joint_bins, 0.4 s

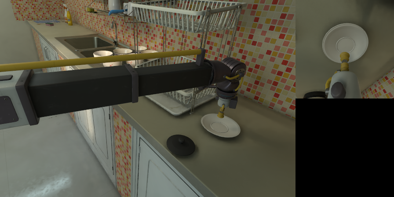R joints 16 91 207 207 2 -84 44, 933 -251 914, 13 0 -99, 86 50 11, 40. Torso joints 583. Camera 358 -513 1296, 54 67 -50, 80 -60 6

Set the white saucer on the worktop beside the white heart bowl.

127 123 138 138 122 116 128 255 128
